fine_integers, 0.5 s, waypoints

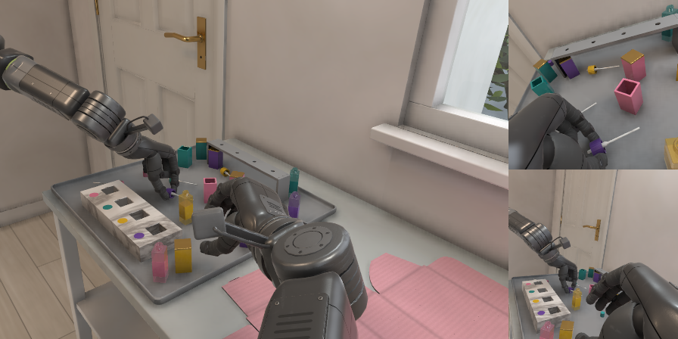R 431 -185 158, -9 71 -70, 66 57 50, 36, tips 15 21 124, 21 72 125, 4 72 125, -12 73 122, -28 75 109. L 558 130 28, 10 -24 -97, -93 -38 0, 5, tips 15 -34 124, 15 -62 125, 7 -45 63, -10 -43 56, -22 -42 51. Base. Camera 149 -551 472, 62 65 -44, 74 -68 5
43067,-18485,15835,-8769,-24637,-9850,3647,1501,2087,12446,2095,7235,12545,409,7232,12535,-1242,7302,12175,-2764,7482,10939,55769,12999,2803,24709,-16604,3304,484,1513,-3364,12412,1531,-6198,12512,655,-4497,6289,-988,-4342,5564,-2173,-4165,5100,0,0,0

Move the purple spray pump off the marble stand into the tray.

43163,-18527,15897,-8888,-24628,-9870,3662,1513,2053,12451,2092,7194,12566,408,7225,12539,-1245,7294,12177,-2736,7595,10946,55769,12999,2003,24653,-16541,3371,0,1697,-5035,11829,1823,-4583,11965,652,-4499,6280,-1000,-4371,5540,-2097,-4075,5184,-18,37,4
